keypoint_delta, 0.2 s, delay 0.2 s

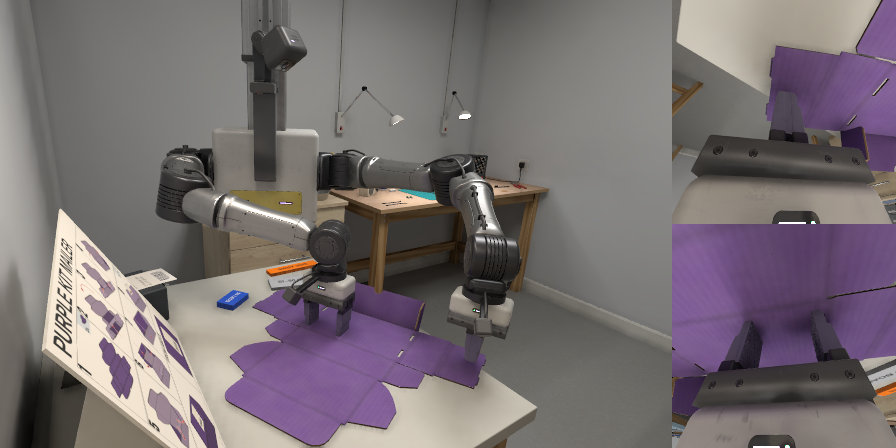R 0 422 711, 0 100 0, -86 0 50, 62. L 258 401 597, -4 100 -5, -87 -1 50, 0. Base. Camera 437, 1 29 96, 100 -4 0

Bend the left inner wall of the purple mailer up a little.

R501511500500500500500500500 L525507476510501513510500513 B500500500
